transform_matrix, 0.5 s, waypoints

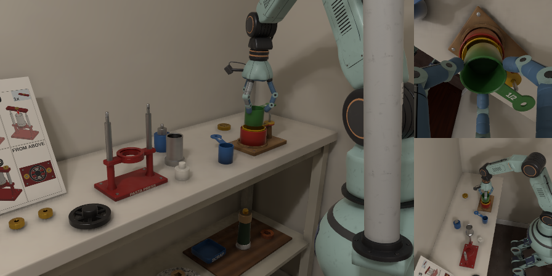R 398 -236 977, 1 0 -100, 4 -100 0, 56, tips 0 -35 146, 32 18 146, -31 18 146. Base. Camera -201 809 1295, 57 -75 -34, -79 -61 3
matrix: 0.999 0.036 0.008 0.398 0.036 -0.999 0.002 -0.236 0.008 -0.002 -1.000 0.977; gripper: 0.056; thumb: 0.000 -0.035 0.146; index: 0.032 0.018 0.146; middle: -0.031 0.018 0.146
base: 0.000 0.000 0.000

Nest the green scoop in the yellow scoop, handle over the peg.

matrix: 0.999 0.037 -0.001 0.396 0.037 -0.999 -0.008 -0.233 -0.002 0.008 -1.000 0.964; gripper: 0.042; thumb: 0.000 -0.028 0.144; index: 0.022 0.013 0.143; middle: -0.020 0.012 0.143
